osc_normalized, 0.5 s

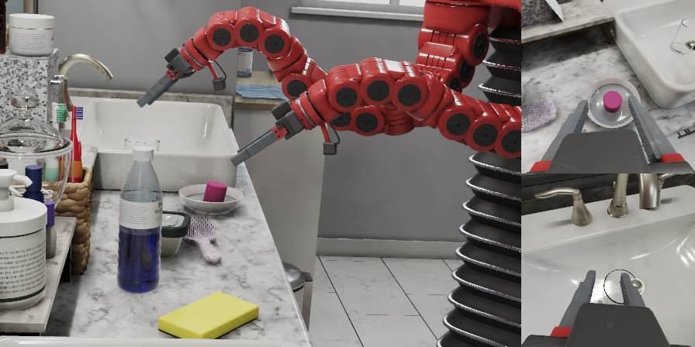R 562 -676 1055, 27 -64 -72, -93 -35 -4, 36. L 666 -330 1014, 36 -69 -63, -89 -46 0, 58. Camera 1957 628 1400, -79 -56 -25, -59 80 7

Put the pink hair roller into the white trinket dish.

[0.006, 0.005, 0.000, 0.000, 0.000, 0.001, 0.11, 0.000, 0.025, 0.019, 0.000, 0.000, 0.001, -0.46]
